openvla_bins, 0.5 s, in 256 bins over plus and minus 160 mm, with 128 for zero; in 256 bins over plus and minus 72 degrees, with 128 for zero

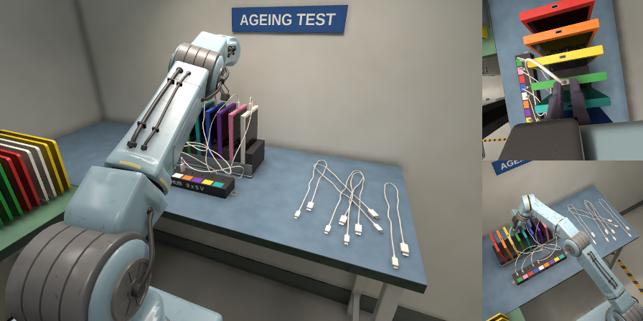R -157 -222 950, -56 61 56, 37 -42 83, 11. Camera 1271, 0 -89 -45

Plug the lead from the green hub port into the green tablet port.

128 134 131 128 128 128 0
